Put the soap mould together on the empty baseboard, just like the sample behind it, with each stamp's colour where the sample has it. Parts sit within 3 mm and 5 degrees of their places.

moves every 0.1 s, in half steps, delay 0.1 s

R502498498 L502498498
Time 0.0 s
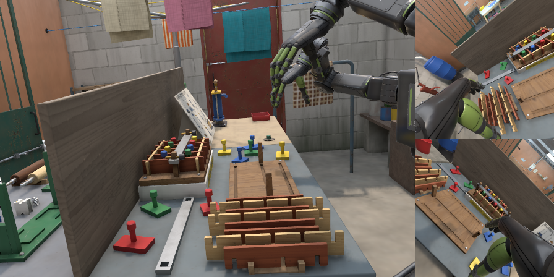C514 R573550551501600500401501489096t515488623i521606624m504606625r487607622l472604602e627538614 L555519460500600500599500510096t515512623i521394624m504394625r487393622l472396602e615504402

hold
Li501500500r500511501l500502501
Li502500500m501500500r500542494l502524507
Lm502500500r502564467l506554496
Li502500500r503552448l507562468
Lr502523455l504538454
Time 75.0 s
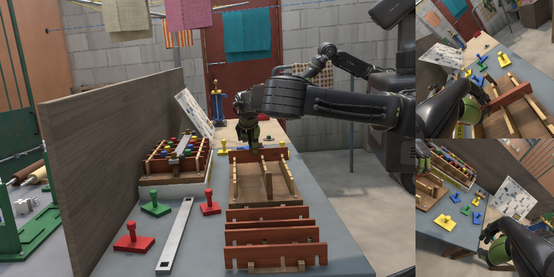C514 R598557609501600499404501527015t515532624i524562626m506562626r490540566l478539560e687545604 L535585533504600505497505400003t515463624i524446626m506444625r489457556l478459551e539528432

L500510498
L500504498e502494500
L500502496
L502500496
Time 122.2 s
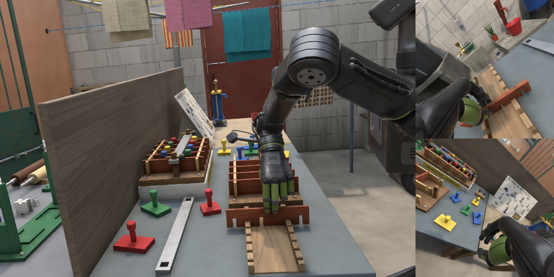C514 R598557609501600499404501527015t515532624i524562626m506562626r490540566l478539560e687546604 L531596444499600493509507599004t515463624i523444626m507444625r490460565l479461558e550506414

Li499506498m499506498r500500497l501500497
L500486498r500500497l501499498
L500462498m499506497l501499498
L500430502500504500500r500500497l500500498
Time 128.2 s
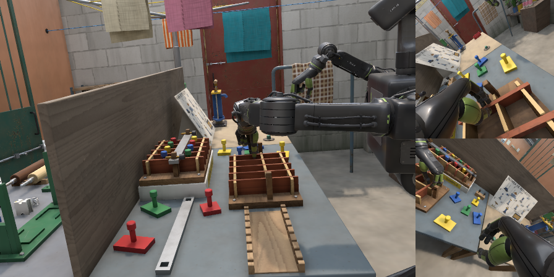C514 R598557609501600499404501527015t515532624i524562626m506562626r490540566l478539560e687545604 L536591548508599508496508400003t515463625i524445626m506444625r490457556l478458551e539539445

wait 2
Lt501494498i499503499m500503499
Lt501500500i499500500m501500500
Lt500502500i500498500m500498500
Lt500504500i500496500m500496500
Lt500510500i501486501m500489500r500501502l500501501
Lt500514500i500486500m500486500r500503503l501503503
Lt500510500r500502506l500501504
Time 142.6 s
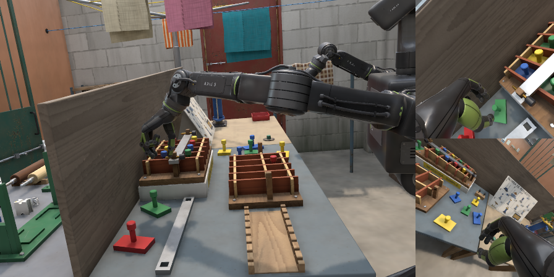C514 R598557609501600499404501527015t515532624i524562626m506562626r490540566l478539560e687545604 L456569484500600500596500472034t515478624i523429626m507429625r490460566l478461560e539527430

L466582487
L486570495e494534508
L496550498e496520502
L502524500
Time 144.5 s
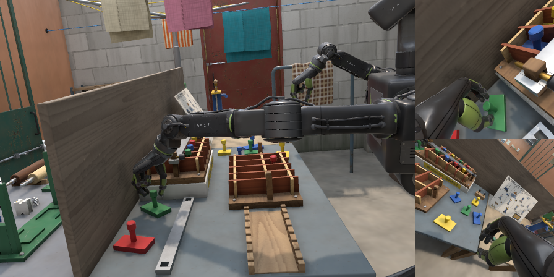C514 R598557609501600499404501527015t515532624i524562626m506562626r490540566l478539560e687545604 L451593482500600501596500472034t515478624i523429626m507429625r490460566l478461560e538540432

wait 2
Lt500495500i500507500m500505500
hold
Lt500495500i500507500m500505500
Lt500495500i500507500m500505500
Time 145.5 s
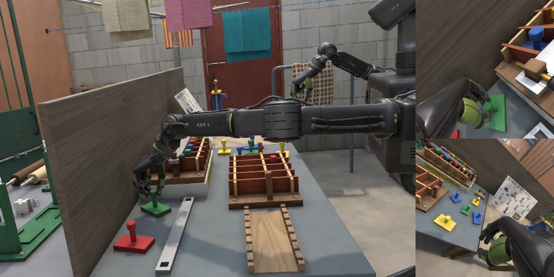C514 R598557609501600499404501527015t515532624i524562626m506562626r490540566l478539560e687545604 L451592482500600501596500471017t515471625i524440626m506439625r490460566l478461560e538540432

Lm500505500
Lt501495499i500503499m500501499
Lt501490498i499504499m500501499r500500499l501500499
Lt501487497i499505499m500502498r500500497l501500497
Lt501489497
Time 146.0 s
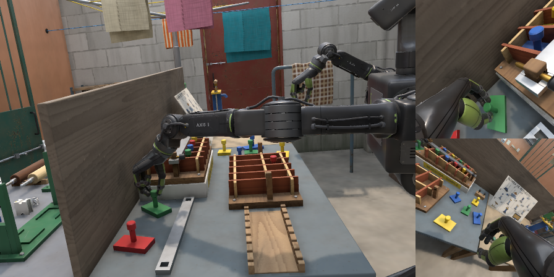C514 R598557609501600499404501527015t515532624i524562626m506562626r490540566l478539560e687545604 L451592482500600501596500471016t515472625i524441626m507441625r490460565l479461559e538540432

Lt501490498i499506498m499504498r500500497l501500497
L502486496r500500497l501500497
L502462496
L500432498r500500497l500500498
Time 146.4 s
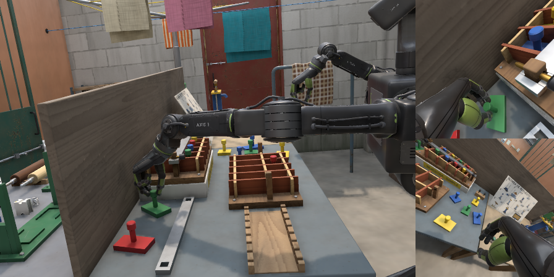C514 R598557609501600499404501527015t515532624i524562626m506562626r490540566l478539560e687545604 L451591482500600501596500471015t514471625i524441626m506441625r490460561l479461555e538538431

L500406498t501489497i499506498r500500497l500500498
L504388500t502488497i499507498m500505498l500500498
L508380502t502487497r500499498l500499498e513440526
L522384509500494500500
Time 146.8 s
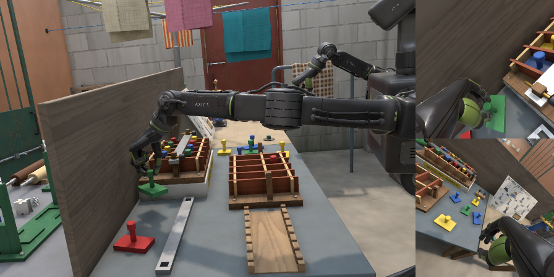C514 R598557609501600499404501527015t515532624i524562626m506562626r490540566l478539560e687545604 L451570482500600501596501471014t514471625i524441626m506441625r491460558l479461553e539528435

L545392522500488500500i498508497l500499499
L569418537502482498500r499499499l500499499
L588450545502476500500
L602476552502472500500
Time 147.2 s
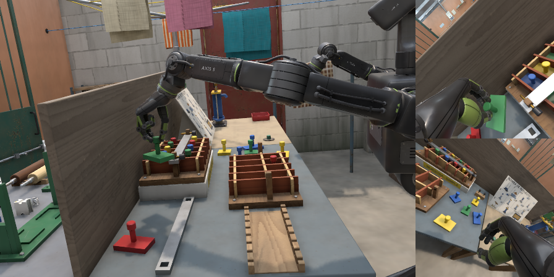C514 R598557609501600499404501527015t515532624i524562626m506562626r490540566l478539560e687545604 L463550489500600502598500482014t514470625i524441626m506441625r490459557l479459552e543515432

L608492556504470500500r500498499l500499499e522452493
L608498556504470498500e522456513
L608498558502472498500e521462527
L608498558502472498500e521466539
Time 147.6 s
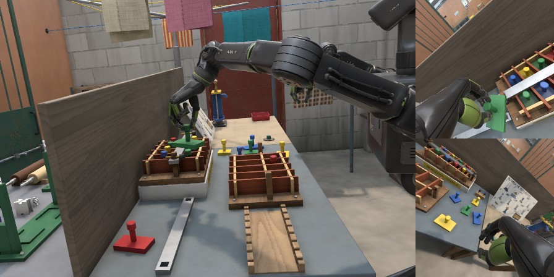C514 R598557609501600499404501527015t515532624i524562626m506562626r490540566l478539560e687545604 L486549501499600504600501504014t514470625i524441626m506441625r490457556l478458551e548505432

L608500558502472498500e522468549
L608500558502470498500e526472559
L608502558504470500500e528476565
L600518554504474500500e526484565
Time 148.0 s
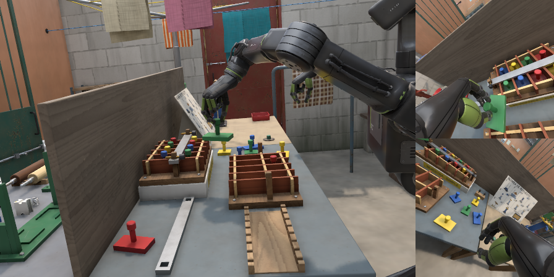C514 R598557609501600499404501527015t515532624i524562626m506562626r490540566l478539560e687545604 L512549515497600506596501528014t514470625i524441626m506441625r490457556l478458551e553499444

L588542547502478498500
L567566534502482498500
L543582522502488498500e486538542
L522580511500494500500e473556525
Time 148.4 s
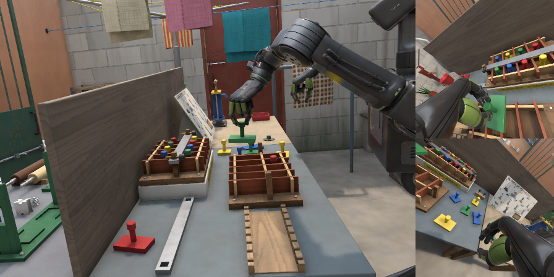C514 R599557610501600499404501527015t515532624i524562626m506562626r490540566l478539560e687545604 L527560523496600506592501540014t514470625i524441626m506441625r490457556l478458551e554502455

L508562502e471556515
L502538500500500498500e480540507
L502514498e492518504
hold
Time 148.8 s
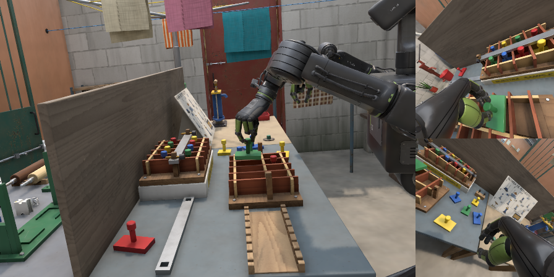C514 R598557609501600499404501527015t515532624i524562626m506562626r490540566l478539560e687545604 L528572524497600506591500542014t514470625i524441626m506441625r490457556l478458551e550510456

hold
hold
L498506498504490500500e494516506
L496514498506482502500e488532510
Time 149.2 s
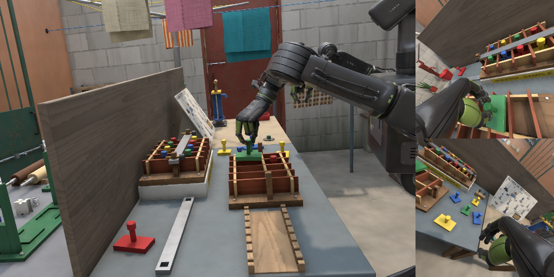C514 R598556609501600499404501527015t515532624i524562626m506562626r490540566l478539560e687545604 L528572524497600507591500543014t514470625i524441626m506441625r490457556l478458551e549512456

L498516498e490528510
L500512498502496500500
L504508494
L506502492500500500500
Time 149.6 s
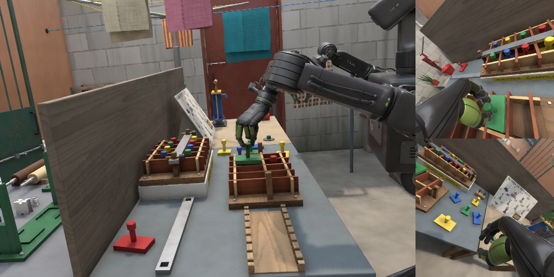C514 R598557609501600499404501527015t515532624i524562626m506562626r490540566l478539560e687545604 L528575524496600509587499549014t514470625i524441626m506441625r490457556l478458551e548516457

L504502494
L500506498498500500500
L496514504492500496500
L494522508488500494500e501528528
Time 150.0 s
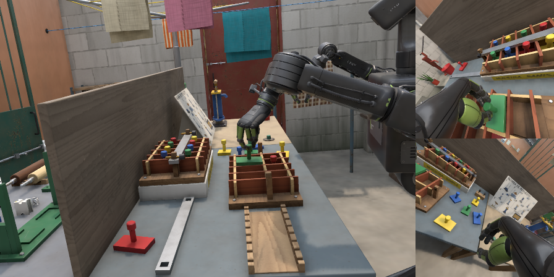C514 R598557609501600499404501527015t515532624i524562626m506562626r490540566l478539560e687545604 L529577524496600507587500549014t514470625i524441626m506441625r490457556l478458551e548517458

L498530506e493542520
L500536502e488548510
L500532498i498509497m500504499e490538504
L500526496e492534504
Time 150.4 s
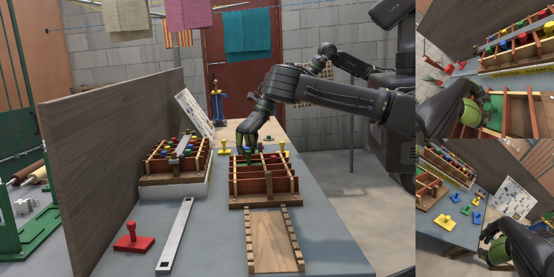C514 R598556609501600499404501527015t515532624i524562626m506562626r490540566l478539560e687545604 L528584525499600503587500549014t514470625i524441626m506441625r490457556l478458551e546526460

L502518498e496524506
L502510498e498516504
Le498512502
L500498498
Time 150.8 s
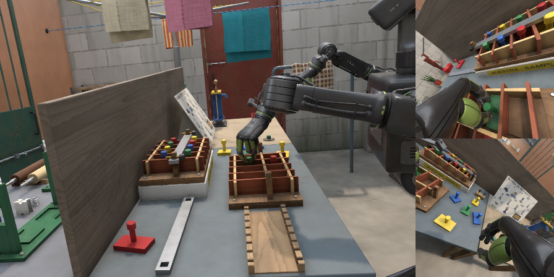C514 R598557609501600499404501527015t515532624i524562626m506562626r490540566l478539560e687545604 L528588525498600503587500549014t514470625i524441626m506441625r490457556l478458551e545530460

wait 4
Lt501494498i499505498m500502499
Lt501500500i500501500m500501500
Lt500502500i500498500m500498500
Lt500504500i500495500m500495500
Lt500509500i500489500m500487500r500501502l500501501
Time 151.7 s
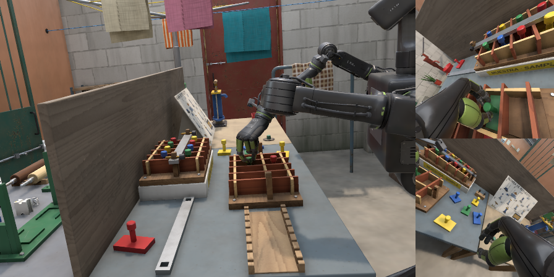C514 R598557609501600499404501527015t515532624i524562626m506562626r490540566l478539560e687545604 L528588525499600503587500549018t514473625i524439626m506440626r490457556l478458551e545530460

Li500489500m500488500r500503503l501503503
Lt501503500i500493500m500492500r500502506l500501504
Lm500498500r500501504l500501503
Ll500501506
